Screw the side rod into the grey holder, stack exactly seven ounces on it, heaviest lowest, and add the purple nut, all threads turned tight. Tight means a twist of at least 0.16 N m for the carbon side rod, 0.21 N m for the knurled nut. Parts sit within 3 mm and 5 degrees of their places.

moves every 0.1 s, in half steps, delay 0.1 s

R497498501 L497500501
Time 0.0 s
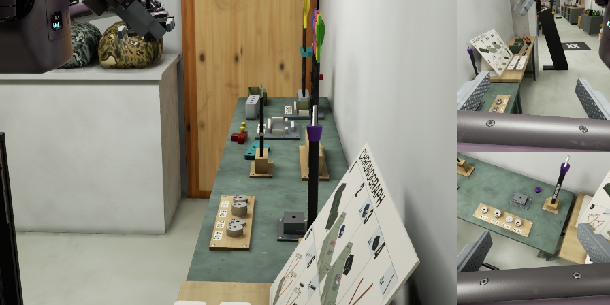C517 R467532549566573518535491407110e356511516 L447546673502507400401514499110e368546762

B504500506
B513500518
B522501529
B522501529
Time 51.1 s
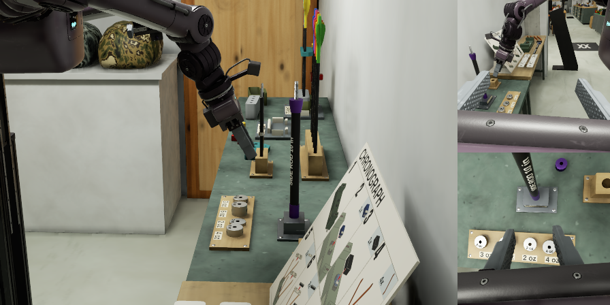C517 R510598581548587510508507401047e432508521 L453546679510507401401514491110e367546762

R476544485501474472500e425544469
R477544488502474471500e432538481
R481542488502474471497e450530490
R485544490501476472497e474524496
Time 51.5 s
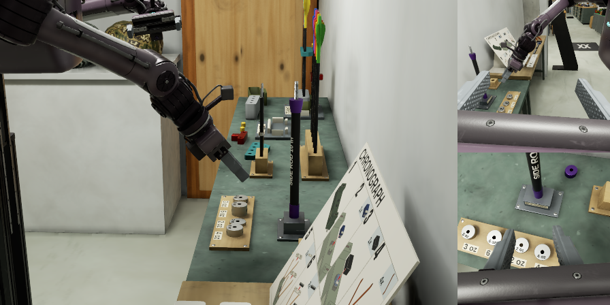C517 R505608578562575521527505404047e416519514 L453546679510507401401514491110e367546762

R485558490501482479500e499524502
R484568492500488488497e517526506
R489560495502494494497e527526510
R496540500e521522508
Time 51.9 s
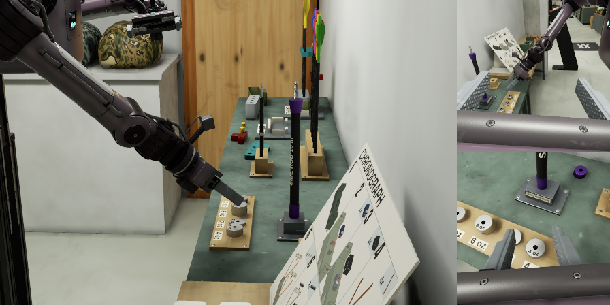C517 R501621576569565530540500409044e414524514 L453546679510507401401514491110e367546762

R497520501e511512505
Re508502503
hold
hold
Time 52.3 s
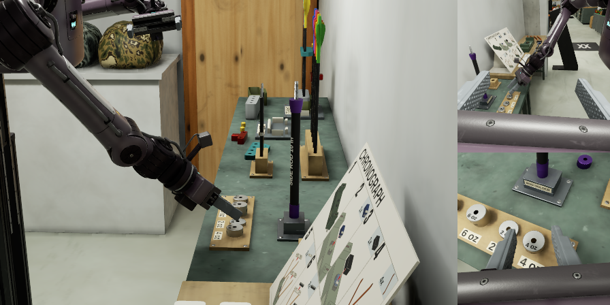C517 R501627575570564531541500409044e417527515 L453546679510507401401514491110e367545762

hold
hold
R498498503
hold
hold
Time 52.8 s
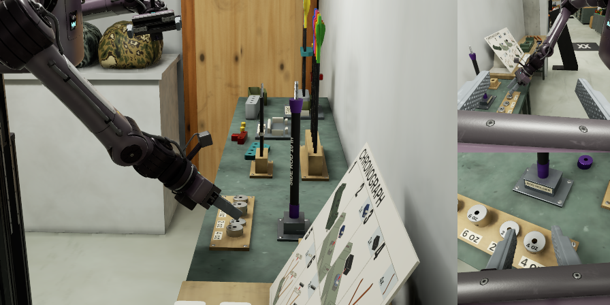C517 R501626576570564531541500409044e417527515 L453546679510507401401514491110e367546762

hold
R502510504
R508522505
R508532505
R507536504
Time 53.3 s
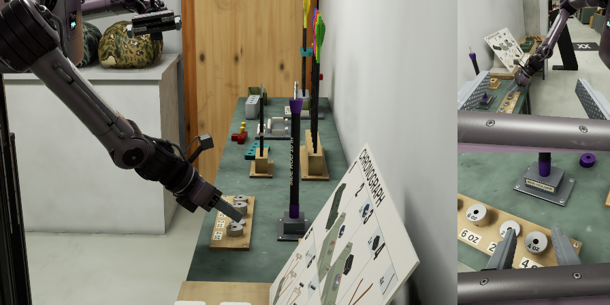C517 R502629577570565531541500409044e420528516 L453546679510507401401514491110e367546762

R503534502
R500526500
R497514501
hold
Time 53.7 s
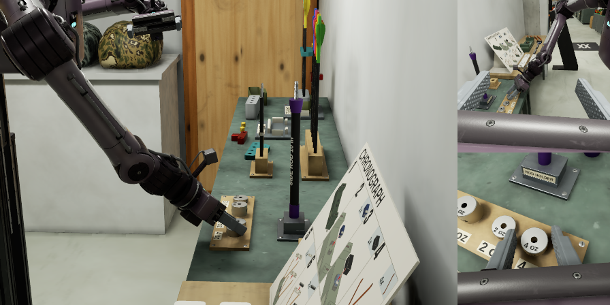C517 R503636577570564532541500409044e424532518 L453546679510507401401514491110e367546762

hold
R498498499500500500460
R498498499500500500460
R498498499500500500460
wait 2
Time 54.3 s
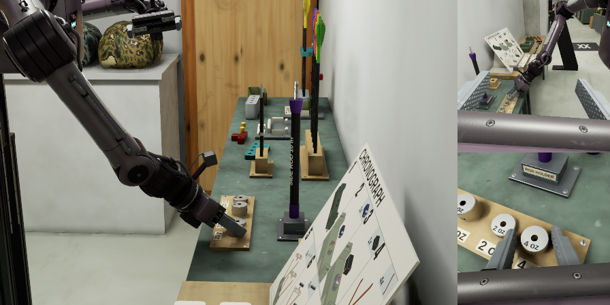C517 R503637577570564532541500409044e425533519 L453546679510507401401514491110e367546762

R497500501500500500466
hold
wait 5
R498484499
R498464499500502500500
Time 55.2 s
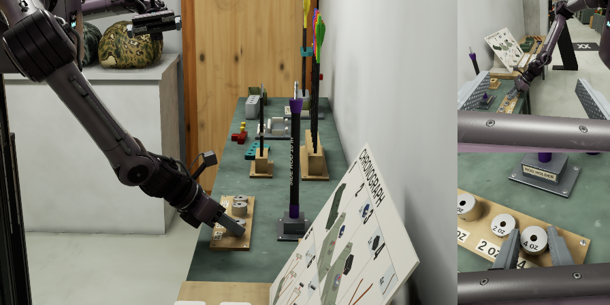C517 R503637577570564531541500409034e425533519 L453546679510507401401514491110e367546762

R503434499500506500500
R502412501500510500500
R510398504500514500500
R516394508498518499500
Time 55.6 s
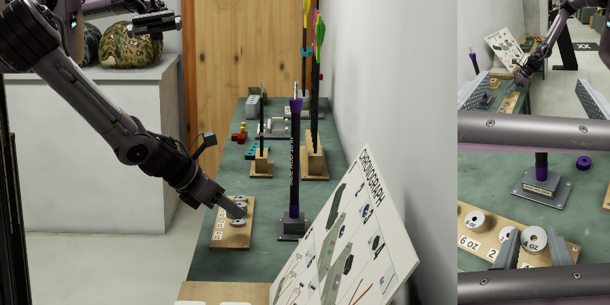C517 R503624577571565528537500407034e418527515 L453546679510507401401514491110e367546762

R524394510498518499500
R528396513501518498500
R528396513501518498500
R526396512500518500500
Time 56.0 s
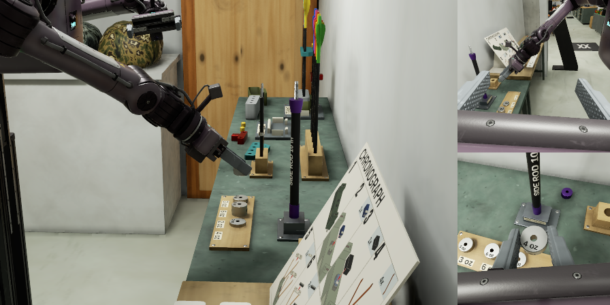C517 R508601579574565518524500403034e412521513 L453546679510507401401514491110e367546762

R526396514500518500500
R526398514500518500500
R529398511499520502500e567470518
R531400510499520502500e575464528
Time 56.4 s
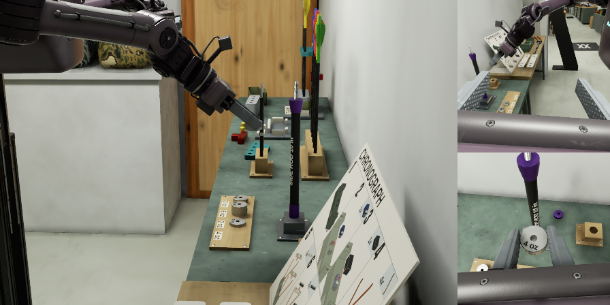C517 R514579582576564508511500401034e417518514 L453546679510507401401514491110e367546762

R536412511500516500500e569464529
R537430509500512500500
R535452505
R528474501
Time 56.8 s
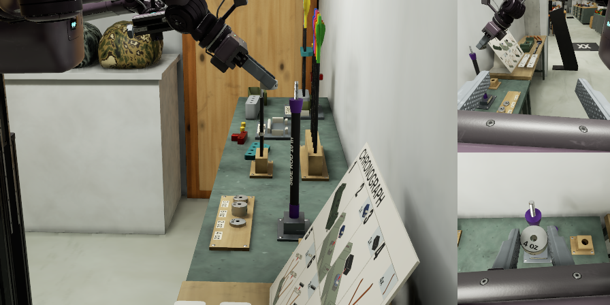C517 R522560584576565499499500400034e431510520 L453546679510507401401514491110e367546762

R514490500
hold
hold
hold
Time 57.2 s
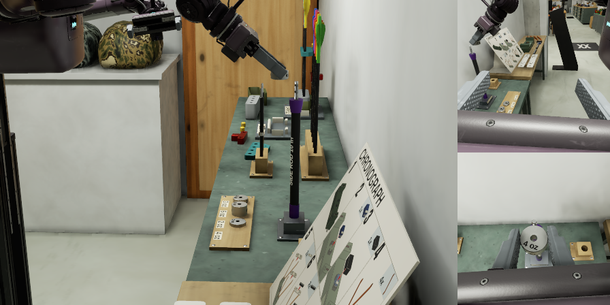C517 R526557584576565499498500400034e434509522 L453546679510507401401514491110e367546762

hold
R498498499
R503498499
R506498499
R507498500
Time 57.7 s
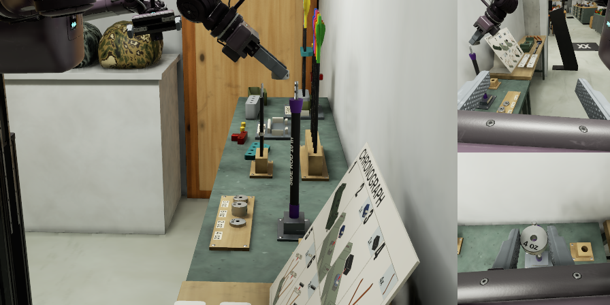C517 R527557584576565499498500400034e434509522 L453546679510507401401514491110e367546762

R507498500
R507498500
R508498498
R508498498
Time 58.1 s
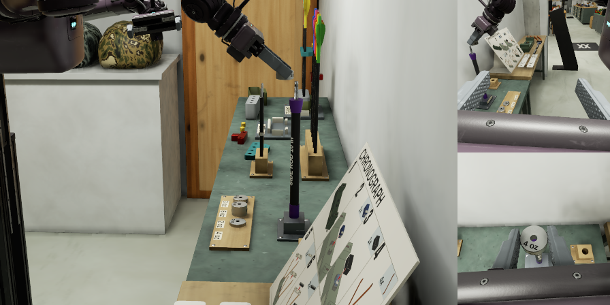C517 R529557584576565499498500400034e435509522 L453546679510507401401514491110e367546762

R507498500
R507498500
R508498498
R508498498
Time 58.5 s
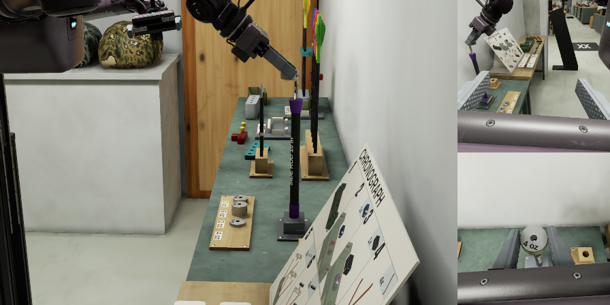C517 R532557584576565499498500400034e436509523 L453546679510507401401514491110e367546762

R507498500
R507500500
R507500500
R504502500
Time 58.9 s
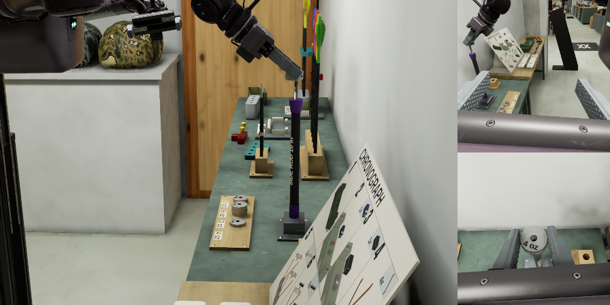C517 R534557584576565499498500400034e437509524 L453546679510507401401514491110e367546762

R501506498
R499508497
R498510499
R497510501
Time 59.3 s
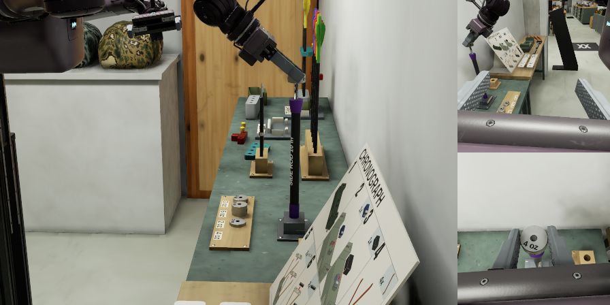C517 R535559584576565499498500400034e437510524 L453546679510507401401514491110e367546762

R497508501
R497508498
R497508498
R497508501
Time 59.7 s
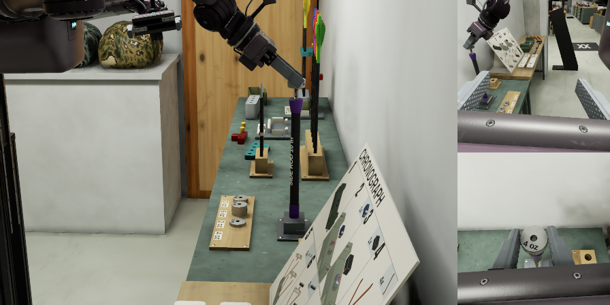C517 R535561584576565499498500400034e437511524 L453546679510507401401514491110e367546762

R497508501
R498510499
R498508499
R497508501
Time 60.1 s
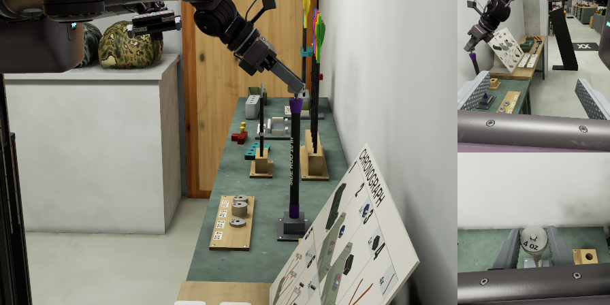C517 R535564584576565499498500400034e437512524 L453546679510507401401514491110e367546762

R497508501
R497508501
R497508498
R497508498
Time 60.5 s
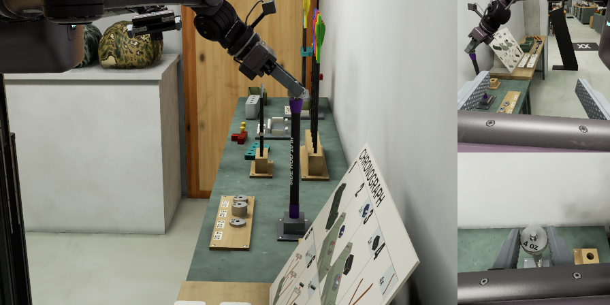C517 R535566584576565499498500400034e437513524 L453546679510507401401514491110e367546762

R497508501
R497504501
hold
hold
R498500499500500500516
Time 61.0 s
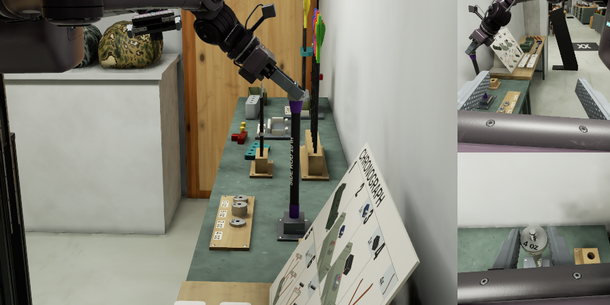C517 R535567584576565499498500400034e437513523 L453546679510507401401514491110e367546762

hold
hold
hold
hold
hold
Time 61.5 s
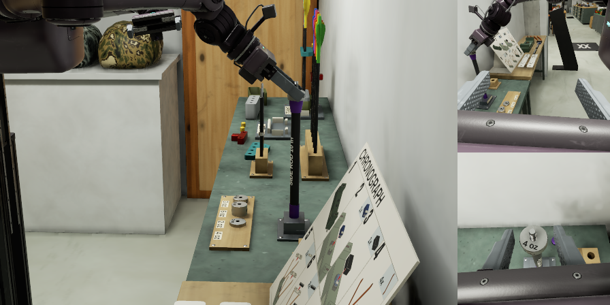C517 R535568584576565499498500400050e437513524 L453546679510507401401514491110e367546762

R494498501
R483498501
R468498501500496500500
R443504509500492500500e468498483
R424516519500488500500e462502478
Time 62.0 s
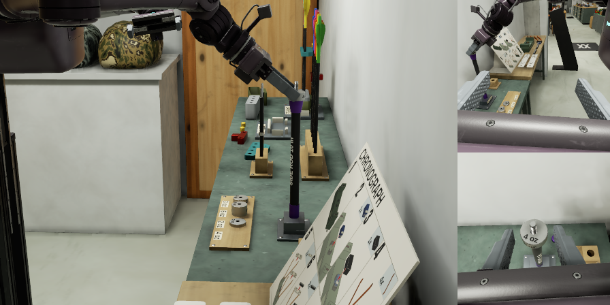C517 R532568584576565499499500400050e435514522 L453546679510507401401514491110e367546762

R433540536501486498500e476514485
R451564552500486500497e502522501 Le504504500
R467574560500488500500e520526510
R472578563500488500500e528526515
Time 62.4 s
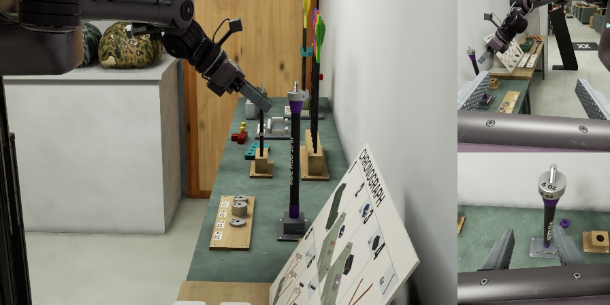C517 R518576592576564507509500400050e430516519 L452546679510507401401514491110e367547761

R472580563501486498500e525532516
R471576562501486498500e529532518
R470576559501486498500e534530529
R472578560501486498500
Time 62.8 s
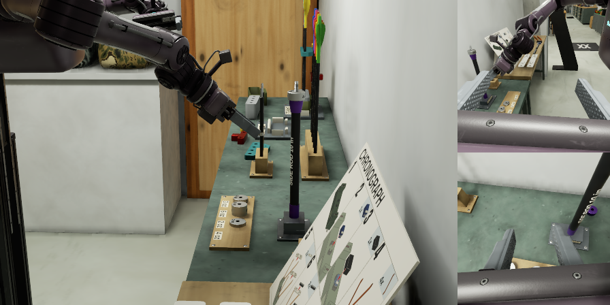C517 R512594605575564514518500402047e437522523 L453546679510507401401514491110e367546761

R474580557500486500500
R476584553500486500500
R482584540501490498500
R485580528
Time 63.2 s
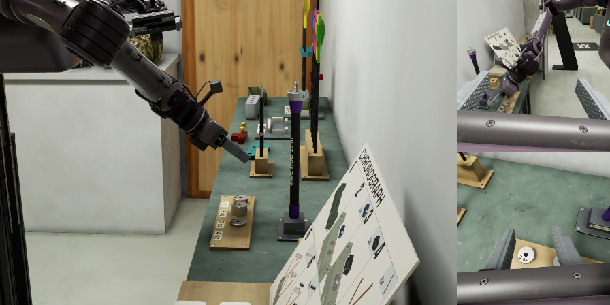C517 R506612618573564521528499404047e445530531 L453546679510507401401514491110e367546761

R490560515
R495538504
R498516499
R498504499
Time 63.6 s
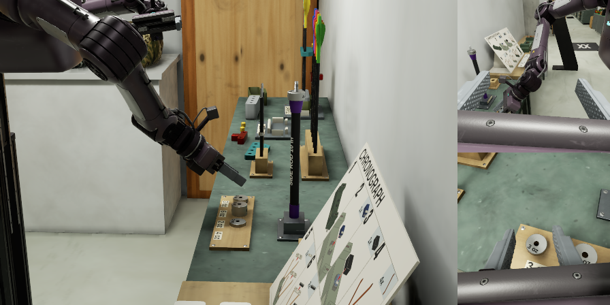C517 R505626622573564523530500405047e450538538 L453546679510507401401514491110e367546761

hold
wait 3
R498498496
hold
hold
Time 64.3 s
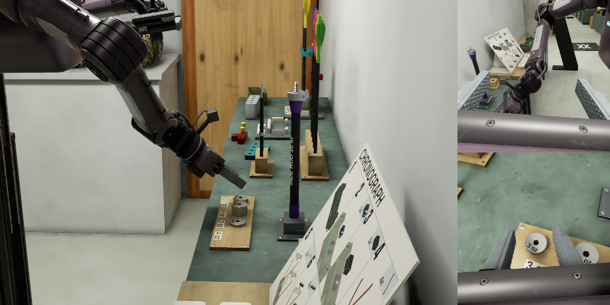C517 R505627622573564523530500405047e450538538 L453546679510507401401514491110e367546761

hold
R503508499
R509520501
R509532501e512512519
R506538502
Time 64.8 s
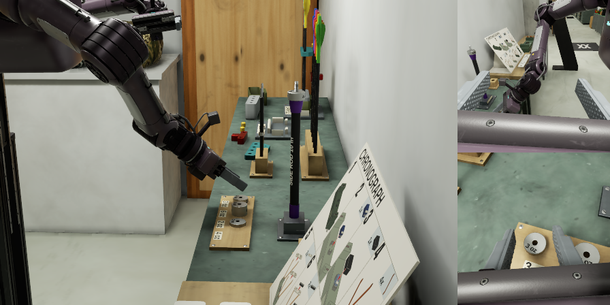C517 R506629622573564523530500405047e450539540 L453546679510507401401514491110e367546761

R502534501
R497526498e497522508
R497514498e494516501
hold
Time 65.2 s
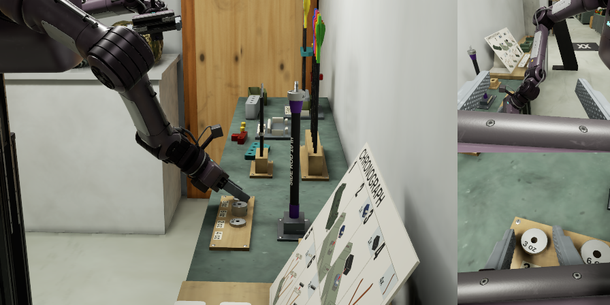C517 R507636622573564523530500405047e452543543 L453546679510507401401514491110e367546761

hold
R498500499500500500460
R498500499500500500460
R498498499500500500460
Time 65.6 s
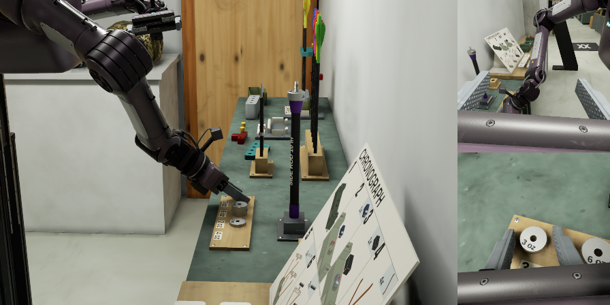C517 R507637622573564523530500405047e451544543 L453546679510507401401514491110e367546761

R498498499500500500460
R498498499500500500490
R498498499500500500490
R498498499501500498490
hold
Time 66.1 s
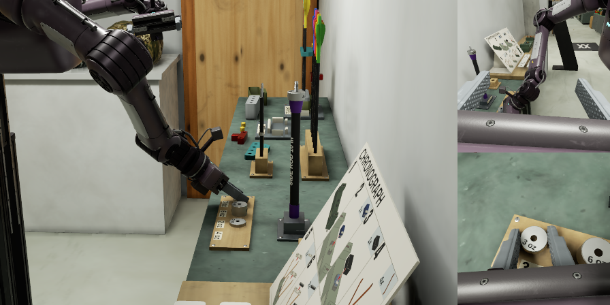C517 R507637622573564523530500405034e451544543 L453546679510507401401514491110e367546761

hold
hold
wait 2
R498484499
R498466499
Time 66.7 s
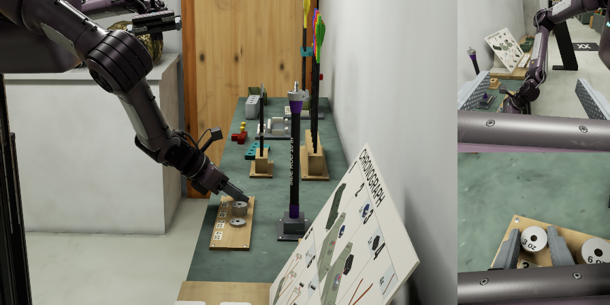C517 R507637622574564523530500405034e451544543 L453546679510507401401514491110e367546761

R498440496500502500500
R499418494500506500500
R505408482500510500500
R511404467500512500500
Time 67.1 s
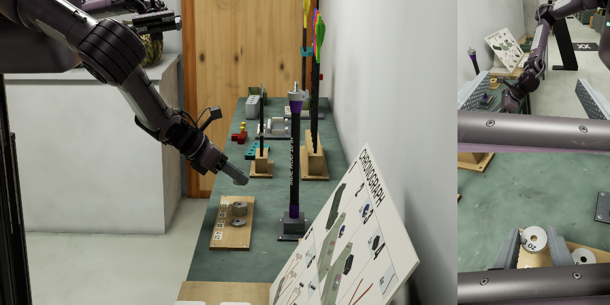C517 R507622621574564521527500404034e449538538 L453546679510507401401514491110e367546761

R514406455500512500500
R516410449500512500500
R516412444500512500500e466462467
R516412444500512500500
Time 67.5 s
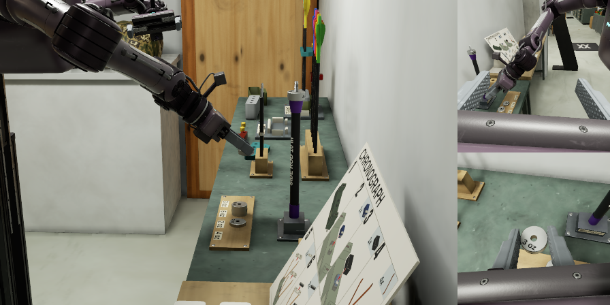C517 R510602611576564514518500402034e441531528 L453546679510507401401514491110e367546761

R518412445500512500500
R518412445500512500500
R518412445500512500500
R518414445499514502500
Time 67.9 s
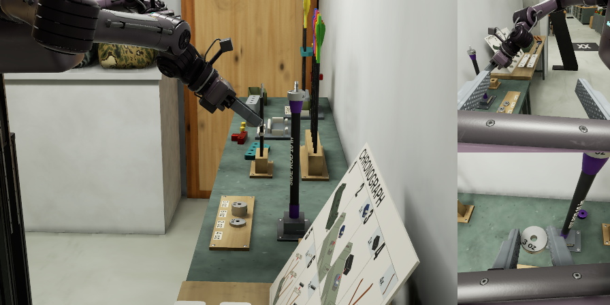C517 R515583600577564508510500400034e435523522 L453546679510507401401514491110e367546761

R520414446499514502500
R523416448500514500500
R529424454500510500500
R531438465500506500500
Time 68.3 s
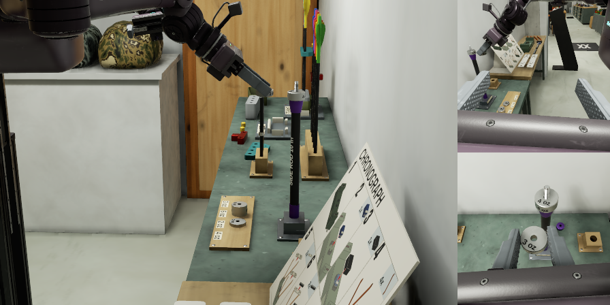C517 R520564588577564500500500400034e432517520 L453546679510507401401514491110e367546761

R532460480500504500500
R527478491
R515490498
hold
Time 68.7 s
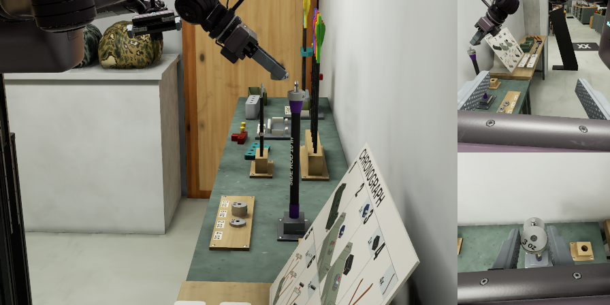C517 R526557584577564498498500400034e434515521 L453546679510507401401514491110e367546761

hold
hold
R497498498
hold
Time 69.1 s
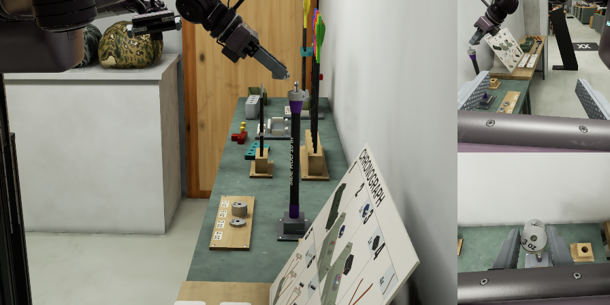C517 R527557584577564498498500400034e434515521 L453546679510507401401514491110e367546761

R500498500
R504500500e505492503
R507500500
R507498500
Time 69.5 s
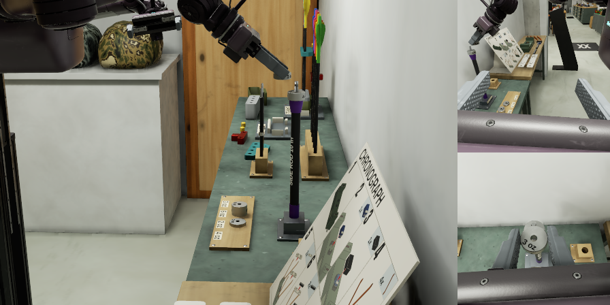C517 R528557584577564498498500400034e434514522 L453546679510507401401514491110e367546761

R507498500
R508498498
R508500498
R507500500
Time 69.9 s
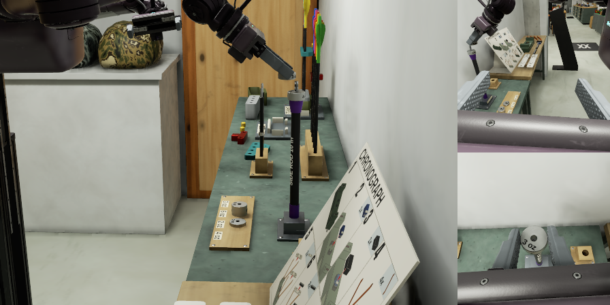C517 R530557584577564498498500400034e435514522 L453546679510507401401514491110e367546761

R507498500
R508498498
R508498498
R507498500
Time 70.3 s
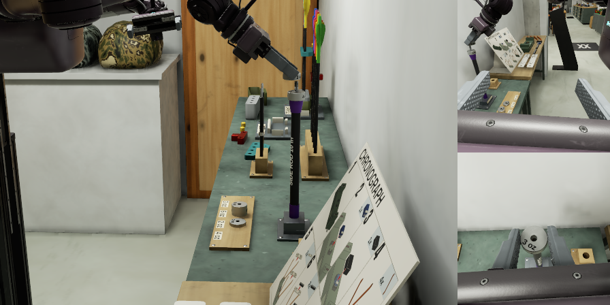C517 R532557584577564498498500400034e436514523 L453546679510507401401514491110e367546761

R507500500
R506504499
R503506499
R500508500
